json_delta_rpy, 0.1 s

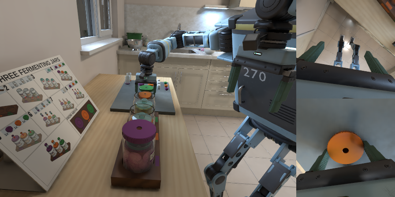R 400 -442 32, 1 1 -100, 92 -39 0, 89. L 336 107 244, 0 0 -100, 0 -100 0, 110. Base. Camera 725 355 396, -36 -84 -41, -93 37 5

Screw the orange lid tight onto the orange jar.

{"right": {"position": {"x": 0.7, "y": 2.9, "z": 13.0}, "rotation": {"roll": 0.0, "pitch": 0.0, "yaw": 2.5}, "grip": 0.72}}
